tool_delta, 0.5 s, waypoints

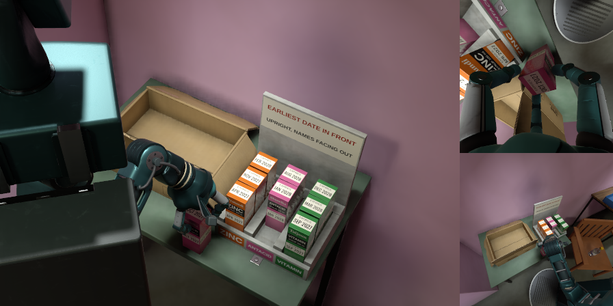R -40 1103 777, 9 98 15, -100 9 3, 62, tips 0 -39 152, 34 20 152, -34 20 152. Camera 2002, 2 76 65, 100 -3 0

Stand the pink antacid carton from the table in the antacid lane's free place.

R500500500500500500490t500504500i495497500m504498500
